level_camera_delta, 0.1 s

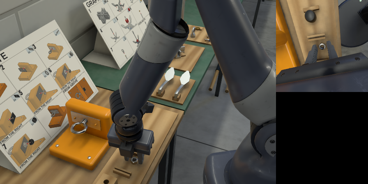R -15 647 568, 7 98 20, 95 0 -31, 30. Base. Camera 666, 0 59 80, 100 1 0

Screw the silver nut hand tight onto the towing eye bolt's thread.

R500505500500497500500 B500500500
